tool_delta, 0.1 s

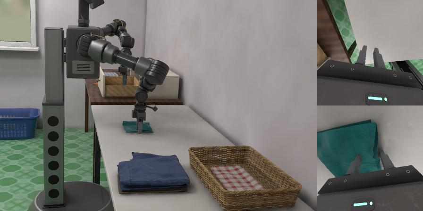R -72 652 1995, -1 100 5, 22 5 -98, 53. L -209 485 2508, 0 100 0, -12 0 -99, 21. Base. Camera 666, 1 24 97, 100 -6 0

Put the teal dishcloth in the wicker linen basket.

R500499501500500500495 L500500500 B500500500
